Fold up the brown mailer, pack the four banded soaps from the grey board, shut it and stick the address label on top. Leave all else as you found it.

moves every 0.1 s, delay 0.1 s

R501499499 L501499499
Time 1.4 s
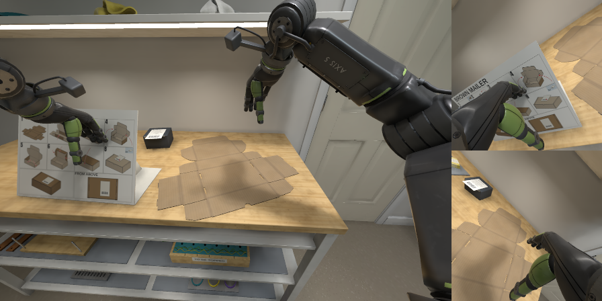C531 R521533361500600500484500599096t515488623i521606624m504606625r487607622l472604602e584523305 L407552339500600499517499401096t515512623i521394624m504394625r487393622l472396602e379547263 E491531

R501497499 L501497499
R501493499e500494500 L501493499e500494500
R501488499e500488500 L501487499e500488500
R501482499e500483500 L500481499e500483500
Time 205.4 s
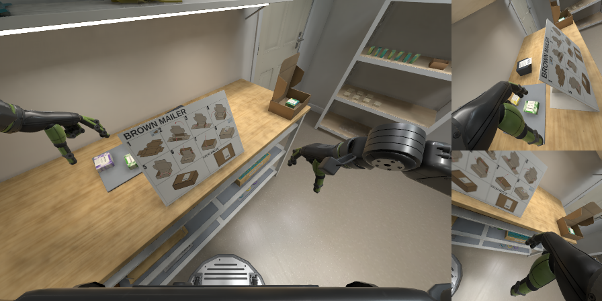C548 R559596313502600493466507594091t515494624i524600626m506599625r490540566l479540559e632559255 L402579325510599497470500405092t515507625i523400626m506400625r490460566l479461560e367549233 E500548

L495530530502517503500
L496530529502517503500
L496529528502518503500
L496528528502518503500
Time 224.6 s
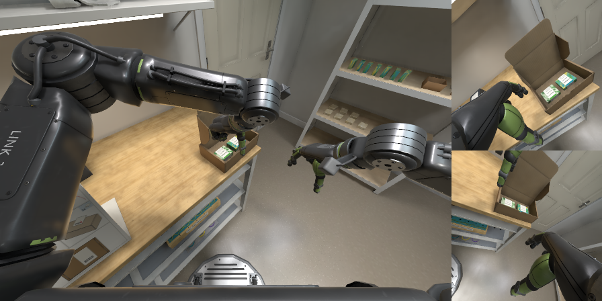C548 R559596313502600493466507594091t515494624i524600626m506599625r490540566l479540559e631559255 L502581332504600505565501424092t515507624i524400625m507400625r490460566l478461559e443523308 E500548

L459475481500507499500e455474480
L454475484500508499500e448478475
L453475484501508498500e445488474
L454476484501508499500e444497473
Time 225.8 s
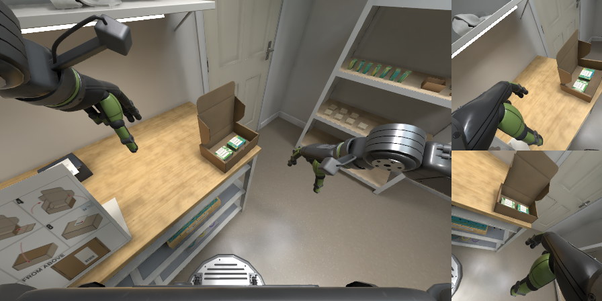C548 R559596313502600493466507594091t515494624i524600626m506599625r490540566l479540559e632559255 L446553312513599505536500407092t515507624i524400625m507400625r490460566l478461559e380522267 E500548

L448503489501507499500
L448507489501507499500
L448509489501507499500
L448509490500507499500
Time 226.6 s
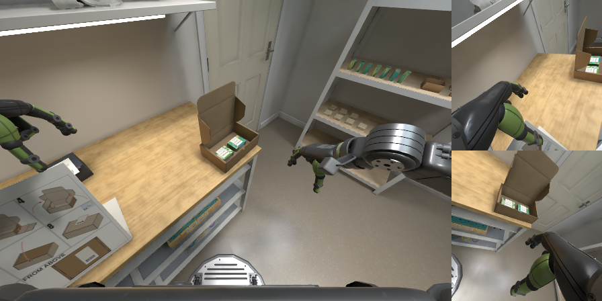C548 R559596313502600493466507594091t515494624i524600626m506599625r490540566l479540559e633559255 L408558305518598503519500402092t515507624i524400625m507400625r490460566l478461559e367554229 E500548

hold
hold
hold
hold
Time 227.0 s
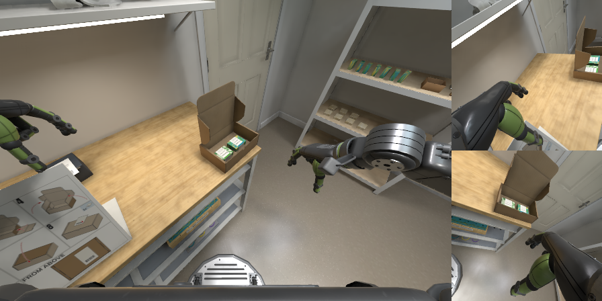C548 R559596313502600493466507594091t515494624i524600626m506599625r490540566l479540559e632559255 L408558304518598503518500402092t515507624i524400625m507400625r490460566l478461559e367554229 E500548

hold
L502500500
hold
hold
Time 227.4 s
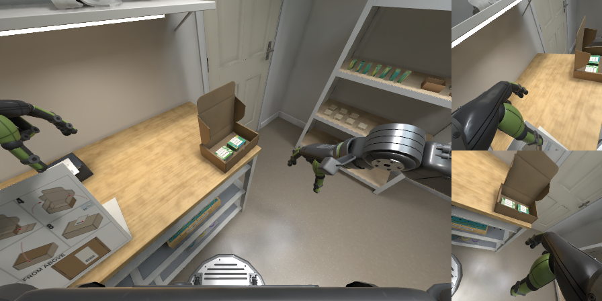C548 R559596313502600493466507594091t515494624i524600626m506599625r490540566l479540559e632559255 L409558305518598503518500402092t515507624i524400625m507400625r490460566l478461559e367554229 E500548

hold
hold
B497503500
B492508499
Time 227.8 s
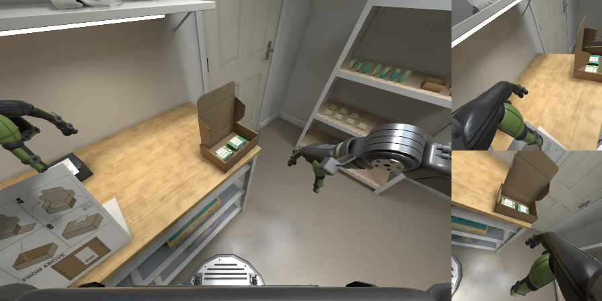C548 R559596313502600493466507594091t515494624i524600626m506599625r490540566l479540559e632559255 L409558305518598503518500402092t515507624i524400625m507400625r490460566l478461559e367554229 E500548

B485514499
B479519498
B474524498
L497499497 B469529497
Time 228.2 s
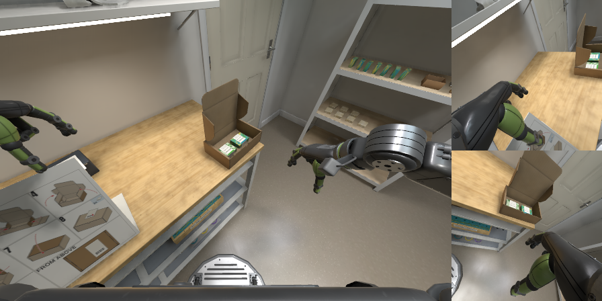C549 R559596312502600493466507594091t515494624i524600626m506599625r490540566l479540559e633559255 L408558304517598503518500402092t515507624i524400625m507400625r490460566l478461559e368554229 E500548

B464534497
B460538496
B457541496
B454544496
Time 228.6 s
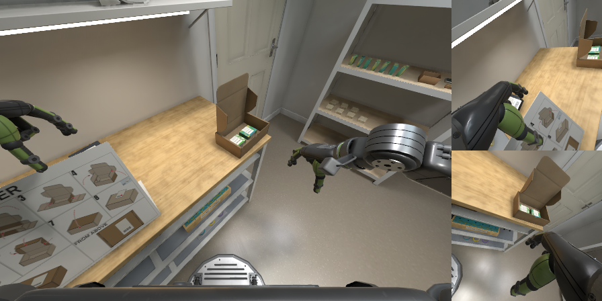C548 R559596313502600493466507594091t515494624i524600626m506599625r490540566l479540559e634559257 L409558304518598503518500402092t515507624i524400625m507400625r490460566l478461559e369554231 E500548

B451547496
B449548496
B448549496
B448549496
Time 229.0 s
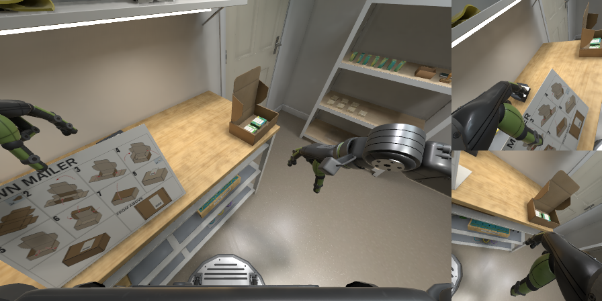C548 R559596313502600493466507594091t515494624i524600626m506599625r490540566l479540559e635559258 L409558305518598503518500402092t515507624i524400625m507400625r490460566l478461559e370554232 E500548

B449549495
B450548495
B451546496
B453544496
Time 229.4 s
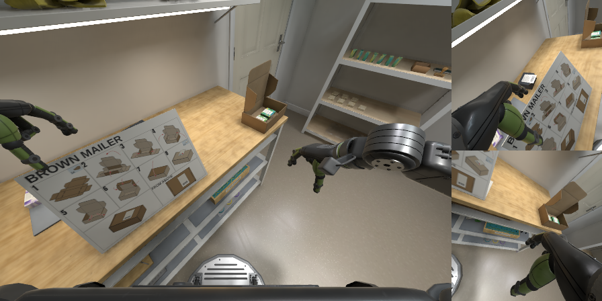C548 R559596313502600493466507594091t515494624i524600626m506599625r490540566l479540559e635559258 L409558305518598503518500402092t515507624i524400625m507400625r490460566l478461559e370554232 E500548

B457541496
B461537497
B465533497
B470529497
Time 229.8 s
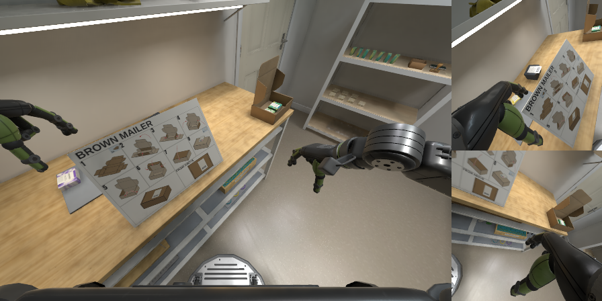C548 R559595313502600493466507594091t515494624i524600626m506599625r490540566l479540559e635559258 L409558305518598503518500402092t515507624i524400625m507400625r490460566l478461559e370554232 E500548

B475524498
B480518499
B486513499
B492507499
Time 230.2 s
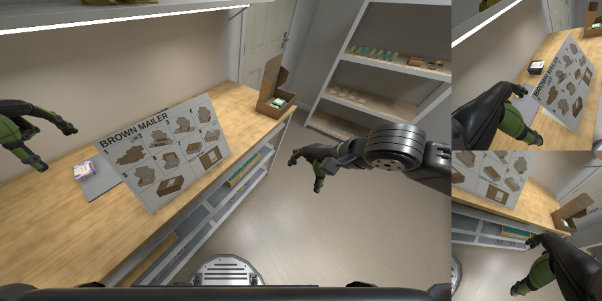C548 R560595313502600493466507594091t515494624i524600626m506599625r490540566l479540559e634559256 L409558305518598503518500402092t515507624i524400625m507400625r490460566l478461559e369554231 E500548

hold
hold
hold
hold
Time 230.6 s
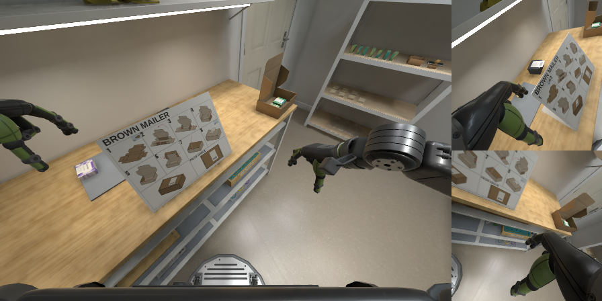C548 R559596313502600493466507594091t515494624i524600626m506599625r490540566l479540559e632559255 L409558305518598503518500402092t515507624i524400625m507400625r490460566l478461559e367554229 E500548

hold
hold
hold
hold
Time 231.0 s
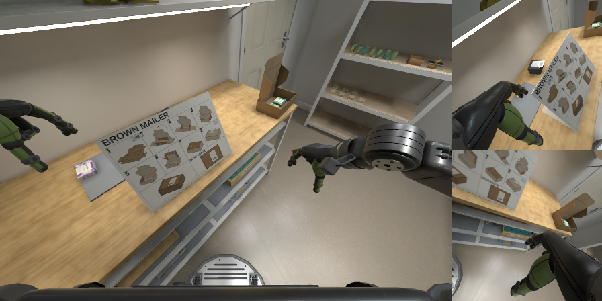C548 R559596313502600493466507594091t515494624i524600626m506599625r490540566l479540559e632559255 L409558305518598503518500402092t515507624i524400625m507400625r490460566l478461559e367554229 E500548

hold
L483509505501496500500
L465519511501493500500
L461523517501492500500
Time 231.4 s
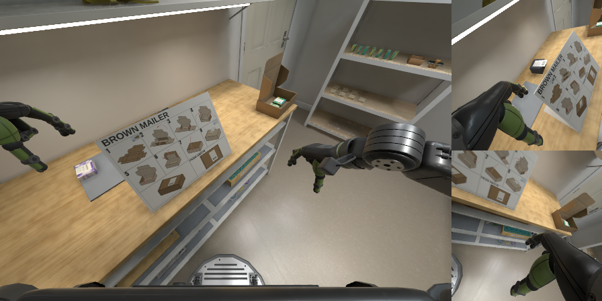C548 R559596313502600493466507594091t515494624i524600626m506599625r490540566l479540559e632559255 L403561306518598504522500402092t515507624i524400625m507400625r490460566l478461559e367555227 E500548

L467524523502493500500
L474524530502494500500
L480524535502495500500
L485525539502496501500
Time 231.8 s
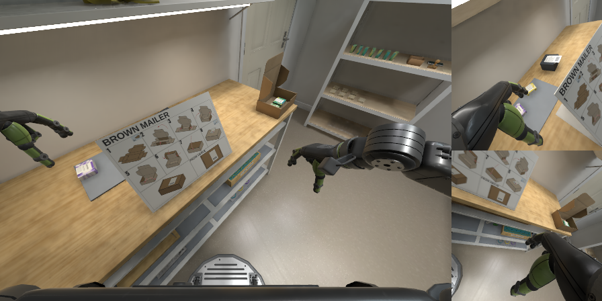C548 R559596313502600493466507594091t515494624i524600626m506599625r490540566l479540559e632559255 L390571317518598508531502405092t515507624i524400625m507400625r490460566l478461559e368557224 E500548

L488525542502496501500
L489525543501497501500
L489525543501497501500
L489525543502496501500
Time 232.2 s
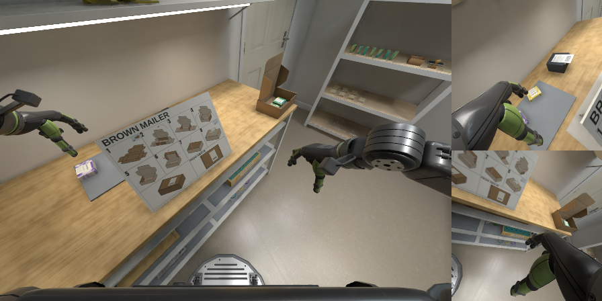C548 R559596313502600493466507594091t515494624i524600626m506599625r490540566l479540559e632559255 L384583335516598509536503407092t515507624i524400625m507400625r490460566l478461559e367552233 E500548

L489524543502496500500
L489524543502496500500e506491536
L488524543502496500500e508491538
L488524543502496500500
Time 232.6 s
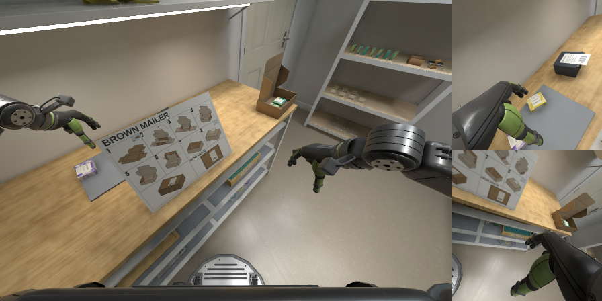C548 R559596313502600493466507594091t515494624i524600626m506599625r490540566l479540559e632559255 L378594353516598512541504409092t515507624i524400625m507400625r490460566l478461559e368549248 E500548

L488524543502495500500
L487524542502495500500
L488522539502495500500
L494513525
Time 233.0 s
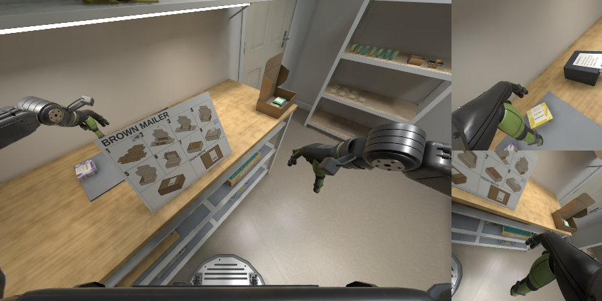C548 R559596313502600493466507594091t515494624i524600626m506599625r490540566l479540559e632559255 L371605371515598514547506412092t515507624i524400625m507400625r490460566l478461559e373547265 E500548

hold
hold
L501497499
hold
